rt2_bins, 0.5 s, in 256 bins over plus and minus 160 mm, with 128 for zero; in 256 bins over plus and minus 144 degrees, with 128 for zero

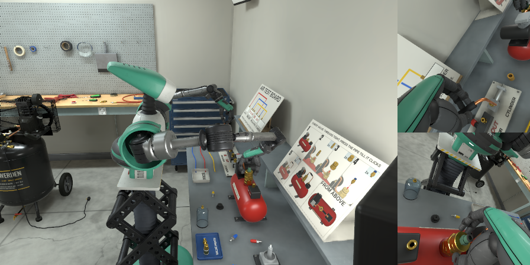R 485 -89 204, -1 -1 -100, -87 48 0, 41, tips 14 19 125, 24 74 125, 6 74 125, -10 39 63, -21 39 57. L 443 351 302, 1 0 -100, -87 50 -1, 8, tips 15 -35 124, 24 -58 125, 6 -58 125, -10 -43 56, -22 -42 51. Base. Camera 184 -1119 818, 6 93 -37, 100 -6 0

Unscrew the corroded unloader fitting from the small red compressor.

0 128 128 134 128 128 128 149 129 129 128 128 128 128 128 128 128 128 129 129 128 128 129 128 128 128 128 128 128 255 128 128 128 128 128 128 128 128 128 128 128 128 128 128 128 128 128 128
